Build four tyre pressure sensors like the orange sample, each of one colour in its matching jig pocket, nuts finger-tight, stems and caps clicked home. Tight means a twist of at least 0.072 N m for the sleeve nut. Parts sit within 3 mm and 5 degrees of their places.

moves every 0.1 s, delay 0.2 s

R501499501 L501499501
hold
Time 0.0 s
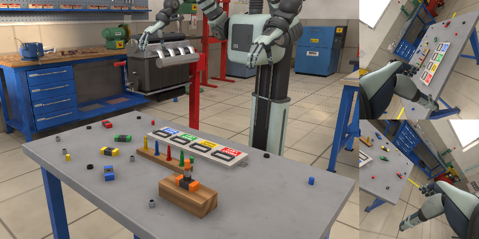C520 R473536571500600500414500449080t513490603i518589604m503590605r489590602e519460644 L566539491500600500586500550080t513510603i518411604m503411605r489410602e586453554

Li501500500r500509501
Lm501500500r500536496
Li502500500m502500500r502554473
R500500502 Lr502546457
Lr502524461
hold
Lr500501493
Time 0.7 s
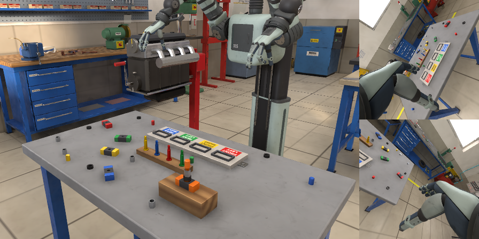C520 R473536571500600500414500449080t513490603i518589604m503590605r489590602e519460644 L566539491500600500586500550080t513510603i519411604m505411605r491462580e586453553

Lr500500496
Lr500499496
Ri501500500r500491501
Rm501500500r500464495
Ri502500500m502500500r502446473
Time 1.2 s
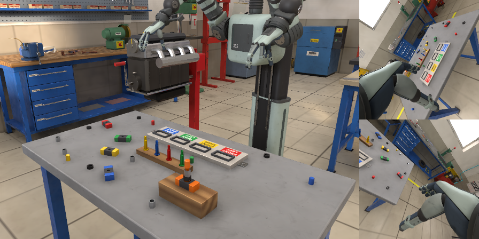C520 R473536571500600501414501449080t513490603i518589604m503590605r489590602e519460644 L566539491500600501586500550080t513511603i520411604m505411605r491467557e586453553

Rr502455456
hold
Rr501495479
hold
Rr500500495
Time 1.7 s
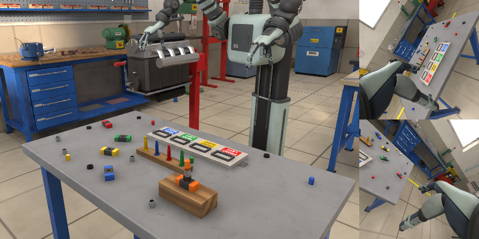C520 R473536571500600500414501449080t513490603i520589604m505590605r491534562e519460644 L566539491500600501586500550080t513511603i520411604m505411605r491467555e586453553

B502502501
B508506505
B517513510
B526520516
B534526521
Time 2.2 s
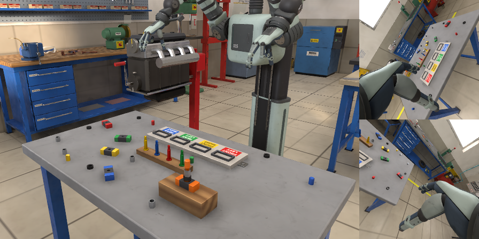C520 R473535569500600500415500448080t513489603i520589604m505590605r491534556e517460639 L567539489500600500586500551080t513511603i520411604m505411605r491467555e585453549

L500502496 B541532525
B547536528
B551540531
B553542533
B555544534
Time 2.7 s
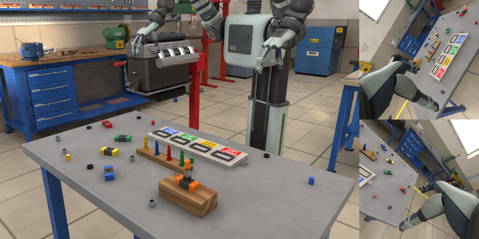C520 R469536538500600500419501442080t513489603i520589604m505590605r491534555e509460614 L568539466500600500582500557080t513511603i520411604m505411605r491467555e583453529

B555543534
B554542533
B552541532
B548538529
B543533526
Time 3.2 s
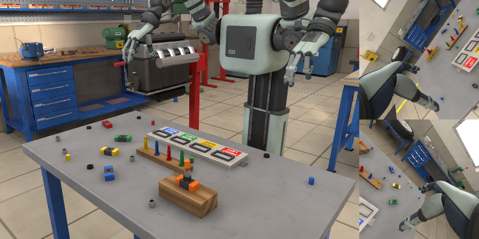C520 R469536489500600501426501433080t513489603i520589604m505590605r491534555e499460570 L576540429500600501575500567080t513511603i520411604m505411605r491467555e583453494

B536527522
B528522518
B520516513
B511509507
hold
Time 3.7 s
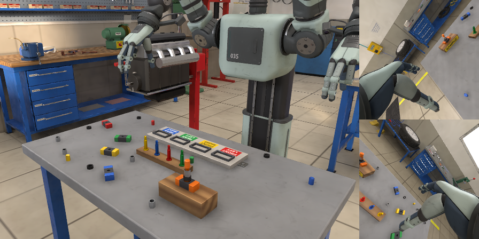C520 R473536450500600501433501426080t513489603i520589604m505590605r491534555e496460534 L585540401500600501568499573080t513511603i520411604m505411605r491467555e586452467

hold
hold
hold
hold
hold
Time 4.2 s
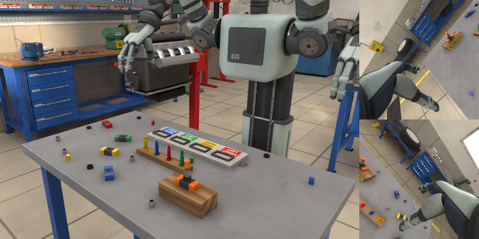C520 R474535449500600500433500426080t513489603i520589604m505590605r491534555e495460532 L586539400500600500568500574080t513511603i520411604m505411605r491467555e586452465

hold
hold
hold
hold
R498505499500502500500t500501500i500496501m500499500 L496506501500502500500t500499500i500504501m500501500
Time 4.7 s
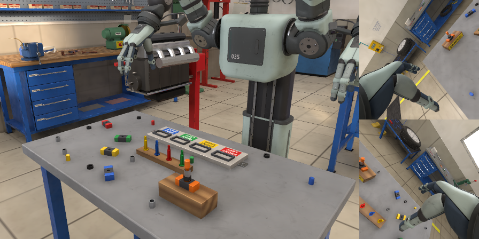C520 R474536448500600501433501425080t513489603i520589604m505590605r491534555e496460532 L586540399500600501567500574080t513511603i520411604m505411605r491467555e586453465

R495513495500504500500t500504501i500493501m500495500 L491516501500505500500t500495501i500507501m500505500
R491524489500507500500t500508501i500490501m500492500 L485529502500508500500t500492501i500510501m500508500
R487532484500510500500t500510501i500489500m500489500 L479539502500511500500t500490501i500511500m500511500
R485539482500512500500t500511501i500489500m500489500 L476544503500513500500t500489500i500511500m500511500
R484542482499512500500t500511500i500489500m500489500 L476543503500513500500t500489500i500511500m500511500
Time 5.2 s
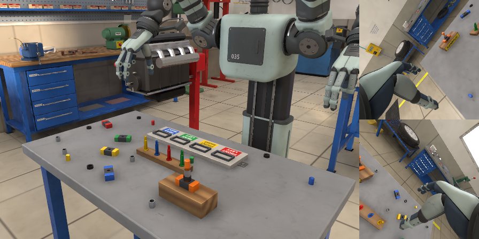C520 R472541446500600501429501429078t513493604i520582605m505585605r491534555e495463527 L583546400500600501572500569077t513506604i520418605m505415605r491467555e585455461

R484542482499513500500t500511500i500495500m500489500 L482534503499510500500t500489500i500511500m500511500
R484541483499513500500t500510500i500496500m500495500 L489521503499506500500t500489500i500506500m500512500
R484540483500513500500t500504500i500497500m500495500 L495509503500503500500t500494500i500504500m500505500
R484541483500513500500t500503500m500497500 Lt500496500i500503500m500505500
R484542482500513501500t500509499i500495500m500494499r500500499 Lt500497500m500503500
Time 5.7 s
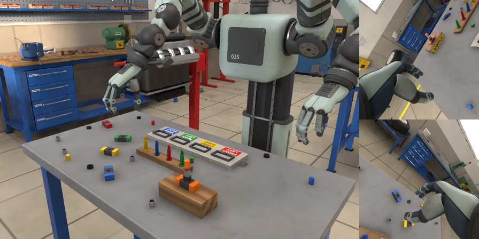C520 R464563436501600501415501447048t513509605i520569605m505570605r491534555e495479509 L573565400500600501584499555045t513490604i520434605m505432605r491467555e582464448

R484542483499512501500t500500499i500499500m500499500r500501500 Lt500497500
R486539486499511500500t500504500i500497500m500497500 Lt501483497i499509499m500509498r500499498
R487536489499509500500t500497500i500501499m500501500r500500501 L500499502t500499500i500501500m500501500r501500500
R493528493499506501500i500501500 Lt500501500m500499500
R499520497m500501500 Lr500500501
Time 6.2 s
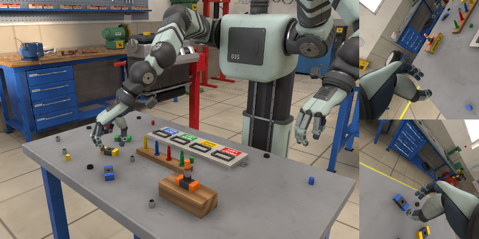C520 R455584426501600501406501467038t513514604i520565606m505566605r491534555e501507495 L572566400500600501584499554032t513483604i520438605m505438605r491466555e582465447

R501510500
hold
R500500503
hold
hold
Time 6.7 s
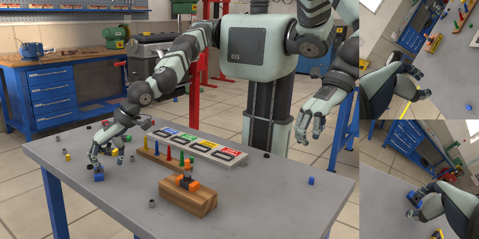C520 R454594423500600501404501471041t513513604i520566605m505566605r491534556e507526492 L573566401500600501584499554033t513484604i520438605m505437605r491466555e582465447

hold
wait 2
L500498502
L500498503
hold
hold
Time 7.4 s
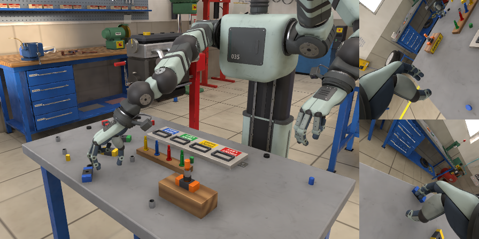C520 R454594423500600500404500471041t513513604i520566605m505566605r491534556e507526492 L572566400500600501584499554033t513484604i520438605m505437605r491466555e582465447

R500491506e495485501
R498485509500499500500
R496485514500493500500
R497490518500486499500
R497493521500482499500
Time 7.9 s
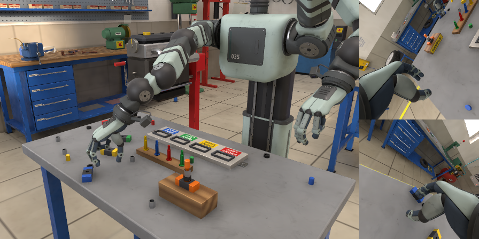C520 R453591424500600500404500471041t513513604i520566605m505566605r491534556e504520492 L572565401500600501584499554033t513484604i520438605m505437605r491466555e582464447

R497497524500481500500
R497500526500480500500
R496500526500480499500
R495500526500480499500
R495500526500481499500
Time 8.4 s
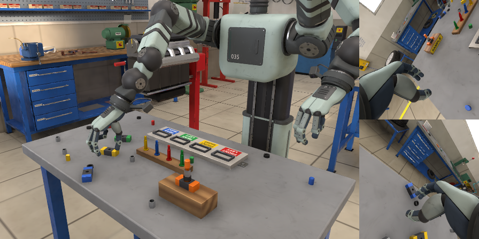C520 R451589436500600500419500441041t513513604i520566605m505566605r491534556e486497507 L572565401500600501584499554033t513484604i520438605m505437605r491466555e582464447

R495500526500481500500
R495500526500480500500
R496500525500481499500
R496500525500481499500
R496503522499482500500
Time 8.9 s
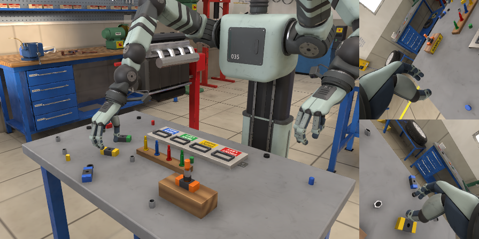C520 R448589448500600501444501417041t513513604i520566605m505566605r491534556e476490520 L572565401500600501584499554033t513484604i520438605m505437605r491466555e582464447

R496507519499483500500
R498512513500489500500
R499515508
R500510503
R500504502
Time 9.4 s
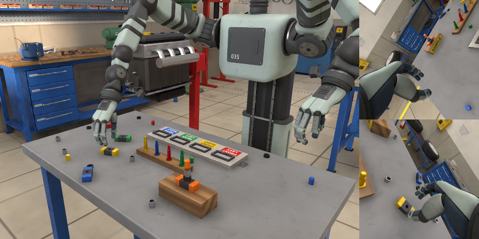C520 R446593457501600500468500405041t513513604i520566605m505566605r491534556e470492526 L572565401500600501584499554033t513484604i520438605m505437605r491466555e582465447

hold
hold
hold
hold
hold
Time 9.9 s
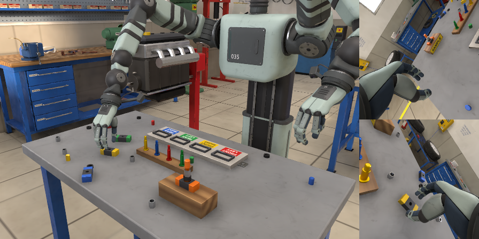C520 R446595458501600500468500405041t513513604i520566605m505566605r491534556e470493526 L572565401500600501584499554033t513484604i520438605m505437605r491466555e582464447

R501498501
hold
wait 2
R501506500t500502500i500498500m500498500
R501512500t500505500i500495500m500495500
R501513500500501500500t500509500i500491500m500492500
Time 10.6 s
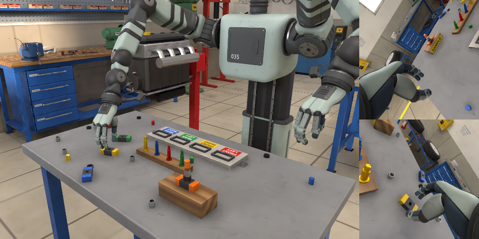C520 R446594458501600500468500405041t513513604i520566605m505566605r491534556e470493526 L572565401500600501584499554033t513484604i520438605m505437605r491466555e582464447

R500509500t500510500i500490500m500490500
R500504501500500500500t500503500i500498500m500499500r500500499
Rt500499500i500499500m500499500
R501500502t500498500i500497500m500498500
Rt500502500i500497500m500498500
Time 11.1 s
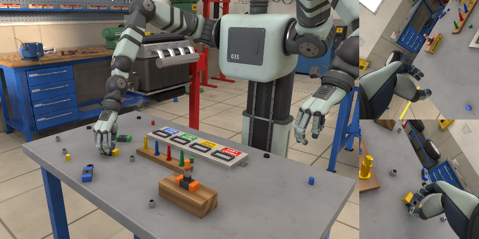C520 R446599458501600500467501406025t513521604i520558606m505559605r491534555e470496525 L572565401500600501584499554033t513484604i520438605m505437605r491466555e582464447

Rt500507499i500495499m500496499r500500499
R500498501t500502500i500498500m500498500r500500501
R501491501t500501500i500497500m500499500
R501483501t501505499i499496499m500497499r500500499
R504473501t501511497i499494498m500495498r500500497e503483507
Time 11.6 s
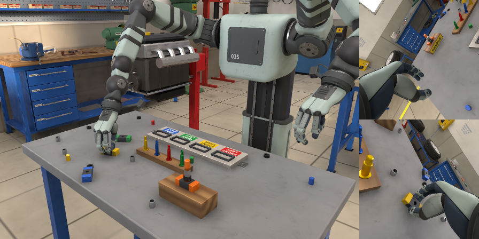C520 R446598458501600501467501406022t512521604i520555606m505556605r491534555e470496525 L572565401500600501584499554033t513484604i520438605m505437605r491466555e582465447

R509467501t501512497i499494498e505477509
R518466501500502500500t501512497i500494498m500495498r500500498e509474507
R527471502501504500500i499493498r500500498
R538480502501507500500r500500498
R548487502500509500500r500500498
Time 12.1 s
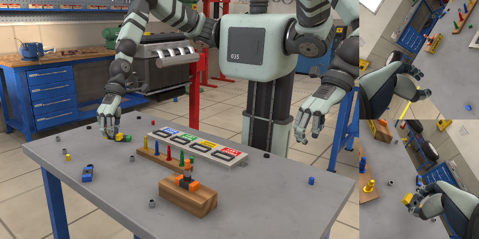C520 R451585458501600500465501406019t513522604i520554605m505555605r491534552e472486528 L572565401500600501584499554033t513484604i520438605m505437605r491466555e582464447

R553496502500509500500
R554499502500509500500r500501498
R553502502500509500500
R553501502500509500500
R554501503500509500500r500501498
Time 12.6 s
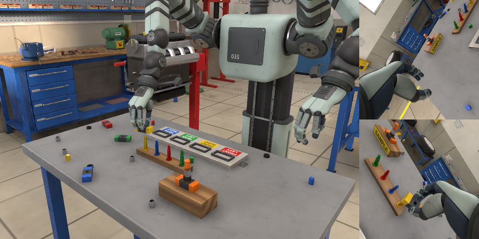C520 R476581458501600500451501413019t513522604i519554605m505555605r491534550e483476524 L572565401500600501584499554033t513484604i520438605m505437605r491466555e582465447

R554501503500509500500
R553502503500509501500
R552504503500509500500e536508475
R546513502500508500500e519523474
R537522502500506500500e504536473
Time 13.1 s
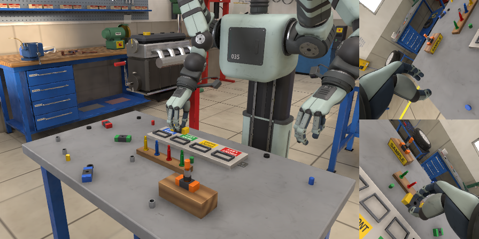C520 R507582459500600500437501422019t513522604i519554605m505555605r491536547e506474508 L573565401500600501584499554033t513484604i520438605m505437605r491466555e582465447

R522525501500504500500e495536478
R508520501e491528487
R501511502e493516494
hold
hold
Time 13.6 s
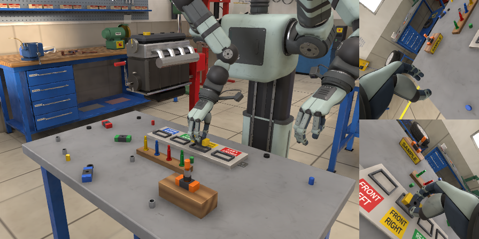C520 R517592459501600501433501426019t513522604i519554605m505555605r491536547e506487499 L572565401500600501584499554033t513484604i520438605m505437605r491466555e582465447

hold
R499502500499502499500
R498505499498504498500e491510499
R499505500498503498500e489513499
R499503501e491511499
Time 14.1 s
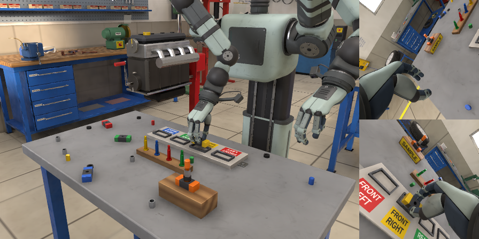C520 R517593459501600500431501427019t513522604i519554605m505555605r491536547e506489498 L573565401500600501584499554033t513484604i520438605m505437605r491466555e582464447

R500502501e495507499
R500503502
R501504502
R500503501
R500502501
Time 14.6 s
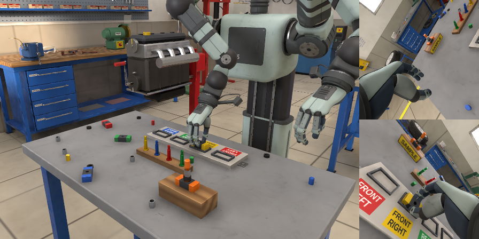C520 R517595459503600499430501429019t513522604i519554605m505555605r491536547e502493498 L573565401500600501584499554033t513484604i520438605m505437605r491466555e582465447

R500502501
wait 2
R500500502t501509498i500495499m500497499
R500499502t500503500i500498500m500499500
Rt500499500i500501500m500501500
hold
Rt500499500i500501500m500501500
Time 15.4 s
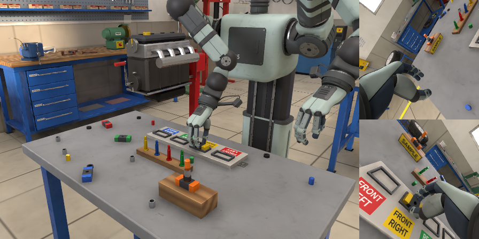C520 R517596459503600499430501429020t513522604i520554606m506555605r491536547e502494497 L572565401500600501584499554033t513484604i520438605m505437605r491466555e582465447

Rt500499500i500501500m500501500
Rt500497500i500503500m500503500
R500498501t500494500i500508500m500507500r500499502
R498492502t500492500i500510500m500509500r500499504
R493485504500499500500t500495500r500499505
R478485509500494500500r500499505
R463490516500488500500r500499504
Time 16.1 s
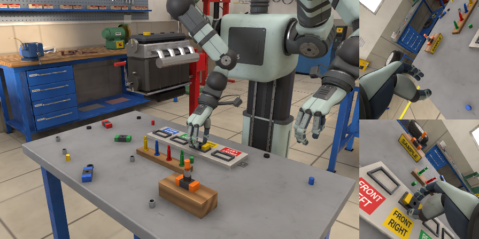C520 R516594459503600499430501428037t512514604i520563606m506563605r491535550e501491499 L572565401500600501584499554033t513484604i520438605m505437605r491466555e582464447

R452494520500485500500
R449497521500485500500r500500502
R448498521500484500500
R449499521500484501500
R449498520500484501500e460511567
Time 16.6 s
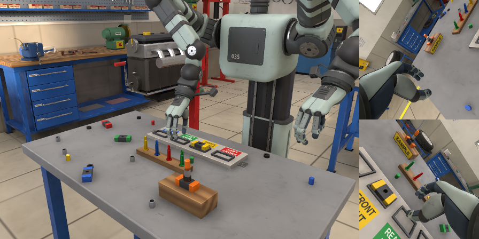C520 R498590466503600499445501417040t512513604i520566606m506566605r491533555e481487516 L572565401500600501584499554033t513484604i520438605m505437605r491466555e582464447

R449498520500483501500
R448499521500483500500
R448499520500484500500
R450501519500484501500
R456504518500485501500
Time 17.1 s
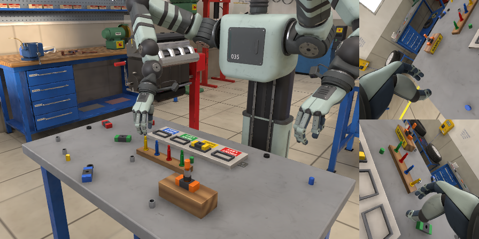C520 R471590476502600500470501405040t512513604i520566606m506566605r491534555e462491549 L572565401500600501584499554033t513484604i520438605m505437605r491466555e582465447

R470510512500490501500
R486515506
R497512502
hold
hold
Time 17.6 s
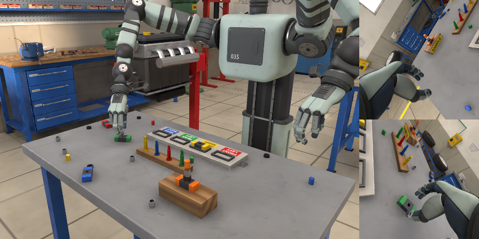C520 R452595483501600500490500400040t512513604i520566606m506566605r491534555e459497559 L572565401500600501584499554033t513484604i520438605m505437605r491466555e582465447

hold
hold
hold
R501504500t500504500i500496500m500497501
R502509500t500507500i500492500m500494501
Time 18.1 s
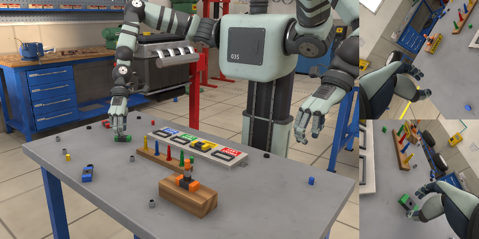C520 R452595483501600500490500401040t512513604i520566606m506566605r491534555e459497559 L572565401500600501584499554033t513484604i520438605m505437605r491466555e582465447

R502510500t500510500i500489500m500490500
R502508500t500504500i500494500m500494500
R501504501t500504500i500495500m500494500
Rt500504500
Rt500502500m500499500
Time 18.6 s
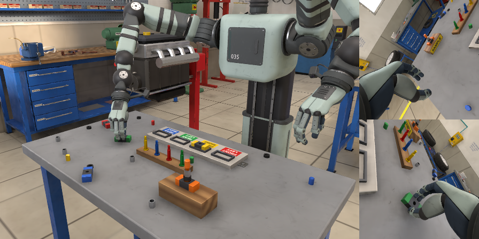C520 R452599483501600500490500401023t512520605i520556606m506557605r491534555e458499557 L572565401500600501584499554033t513484604i520438605m505437605r491466555e582465447

Rt501504499i500497499m500498499
Rt501508498i499495498m500496498r500500498
R501498500t501511497i499493498m499494498
R502492500i499494498r500500497
R506485500500501501500t501511497i499493498
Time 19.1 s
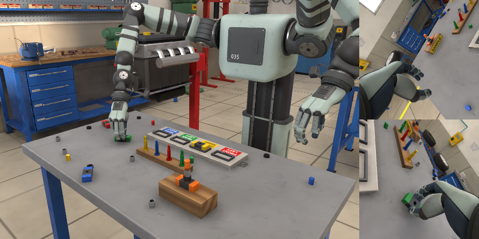C520 R452599483501600500490501401020t512522604i520555605m506555605r491534554e458499557 L572565401500600501584499554033t513484604i520438605m505437605r491466555e582465447

R517482498500506501500m500495498r500500498e503489502
R530482495500512500500r500500498e504487496
R542486492501516500500r500500498e506486483
R549490491501518500500
R551493490500518501500r500500498
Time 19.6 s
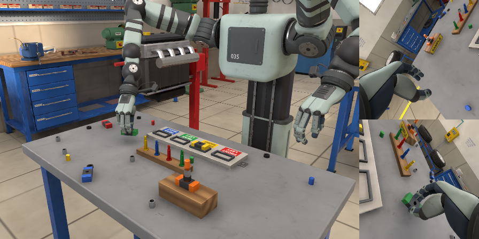C520 R463592481501600501475501403019t512522604i520554605m505555605r491534551e460493556 L572565401500600501584499554033t513484604i520438605m505437605r491466555e582464447

R552493490500519501500
R552494491500519500500
R551494491500519500500r500501498
R548497492500519500500
R542501493500518500500
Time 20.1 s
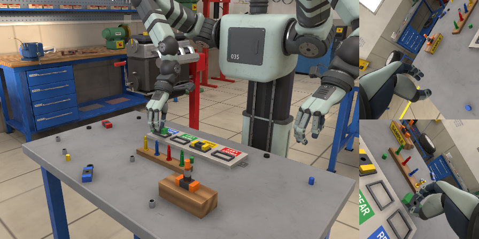C520 R487589477500600501448501414019t512522604i520554605m505555605r491534549e469486534 L572565401500600501584499554033t513484604i520438605m505437605r491466555e582465447

R527508496500512500500
R512513499r500501499
R502510501
hold
R500500501
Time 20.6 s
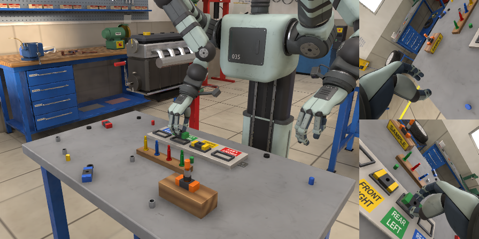C520 R502592474500600501433501426019t512522604i520554605m505555605r491535547e491485508 L573565401500600501584499554033t513484604i520438605m505437605r491466555e582465447

hold
hold
hold
R499501502498500499500
R498503502497500499500
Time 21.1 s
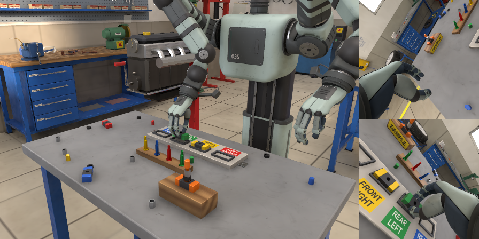C520 R502592473500600501433501426019t512522604i520554605m505555605r491536547e491486508 L573565401500600501584499554033t513484604i520438605m505437605r491466555e582465447

R499503502e493507501
R500503502
R500503501
R500503501
R501503501
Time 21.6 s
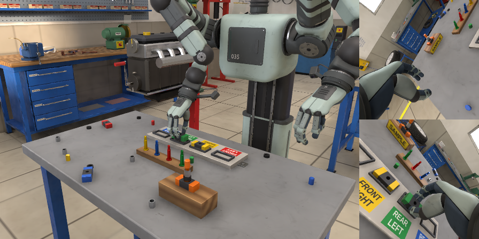C520 R501594474501600499432500426019t512522604i520554605m505555605r491536547e489488508 L572565401500600501584499554033t513484604i520438605m505437605r491466555e582465447

R500503502
R500503502
R500502502
R500501501
R500500501t500511498r500501500
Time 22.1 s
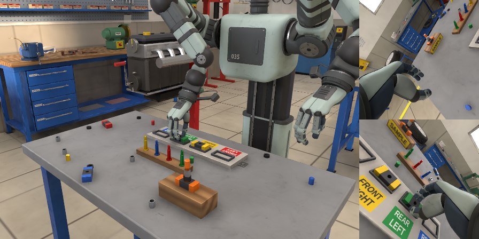C520 R501596474501600499433500426019t512522604i520554605m505555605r491536547e489490507 L572565401500600501584499554033t513484604i520438605m505437605r491466555e582465447

hold
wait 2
Rt500509498i500495499m500497499
R500499502t500503500i500498500m500499500
Rt500499500i500501500m500501500
hold
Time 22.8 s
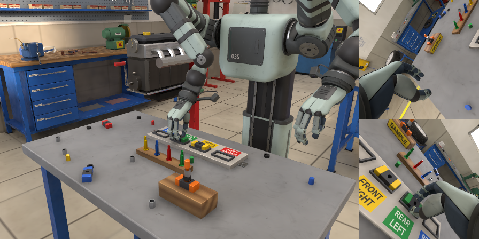C520 R501596474501600499432500426020t512522605i520554605m505555605r491537547e489490507 L572565401500600501584499554033t513484604i520438605m505437605r491466555e582465447

Rt500499500i500501500m500501500
Rt500499500i500501500m500501500
Rt500497500i500503500m500503500
R500498501t500494500i500507500m500507500r500499502
R499492502t501491500i500510500m500510500r500499504
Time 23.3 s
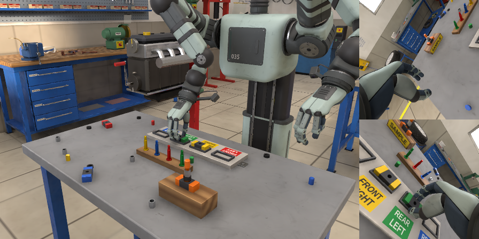C520 R501595474501600499432500426024t512520605i520556605m505557605r491537547e489490507 L572565401500600501584499554033t513484604i520438605m505437605r491466555e582465447

R496486504500498500500t501490500i500512500m500511500r500499504
R487486510500493500500t501489500i500512500m500512500r500499505
R478489516500487500500t500489500i500512500m500512500r500499504
R470494521500483500500t500488500i500512500m500512500r500499504
R466498523500481499500r500499503
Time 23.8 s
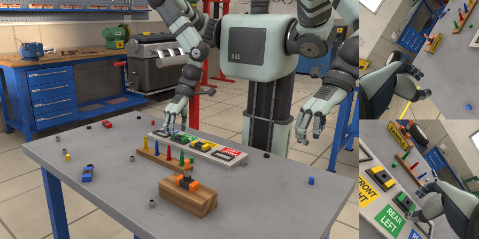C520 R498591476501600499437500422050t513508605i520571606m505571605r492535552e486486512 L573565401500600501584499554033t513484604i520438605m505437605r491466555e582465447

R465499524500481500500
R465498524500481500500
R466498523500480500500
R466499522499480500500e489520569
R466499523499480501500e496519559
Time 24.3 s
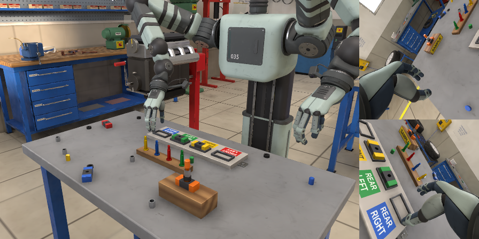C520 R480590487502600500465500406071t513497605i520581606m505581605r492534555e462490550 L572565401500600501584499554033t513484604i520438605m505437605r491466555e582465447

R466499523499481501500
R465499523500481501500
R466499522500481500500
R466498522500481500500
R466498523501481501500
